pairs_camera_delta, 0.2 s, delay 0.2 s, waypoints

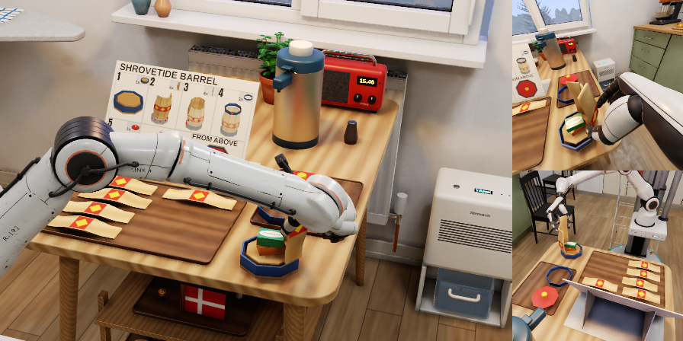R 95 114 1656, -43 43 80, 78 -28 57, 32, tips 20 30 176, 21 102 178, 9 64 89, -14 61 80, -31 59 73. Base. Camera 1772, 4 -88 -47

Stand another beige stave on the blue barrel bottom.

position x=-2 y=+0 z=+4 rotation rx=+1.7 ry=-0.3 rz=+1.8 grip=-16 thumb thumb_x=+2 thumb_y=+14 thumb_z=-3 index index_x=+2 index_y=-15 index_z=-3 middle middle_x=+0 middle_y=+0 middle_z=+0 ring ring_x=+0 ring_y=+0 ring_z=+0 little little_x=+1 little_y=+0 little_z=+0 | base forward=+0 left=+0 turn_left=+0.0
